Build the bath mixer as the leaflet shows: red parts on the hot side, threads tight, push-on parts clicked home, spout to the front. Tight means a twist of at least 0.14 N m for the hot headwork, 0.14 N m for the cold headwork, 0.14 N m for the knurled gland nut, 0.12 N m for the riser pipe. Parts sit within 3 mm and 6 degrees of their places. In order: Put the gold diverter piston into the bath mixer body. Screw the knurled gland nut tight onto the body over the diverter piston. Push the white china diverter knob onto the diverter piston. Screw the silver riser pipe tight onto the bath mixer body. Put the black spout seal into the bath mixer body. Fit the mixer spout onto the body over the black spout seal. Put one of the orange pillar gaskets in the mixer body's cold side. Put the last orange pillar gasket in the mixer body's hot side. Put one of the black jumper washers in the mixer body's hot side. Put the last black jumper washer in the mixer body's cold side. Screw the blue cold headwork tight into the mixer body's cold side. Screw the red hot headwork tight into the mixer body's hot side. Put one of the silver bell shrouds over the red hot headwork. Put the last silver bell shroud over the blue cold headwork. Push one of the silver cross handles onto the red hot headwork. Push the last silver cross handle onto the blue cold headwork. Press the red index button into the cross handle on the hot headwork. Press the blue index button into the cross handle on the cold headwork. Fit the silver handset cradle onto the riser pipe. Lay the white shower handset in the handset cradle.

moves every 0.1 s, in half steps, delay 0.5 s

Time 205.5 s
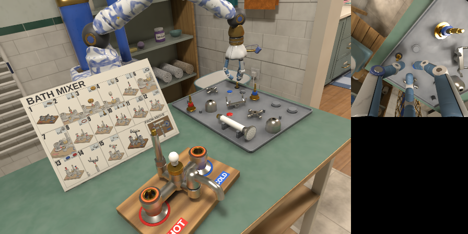C531 R556605495500600500430500428024t500480647i517510647m483510647e486503487

hold
hold
hold
R500514500
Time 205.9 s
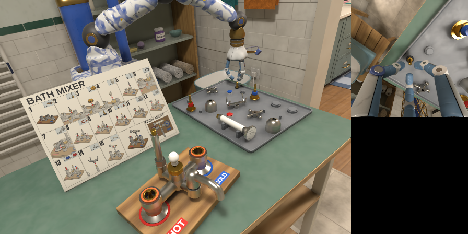C531 R558609501499600500428499430024t500480647i517510647m483510647e488507491

R498528500498500502500
R498532500e509524496
R498526500
R500514500
hold
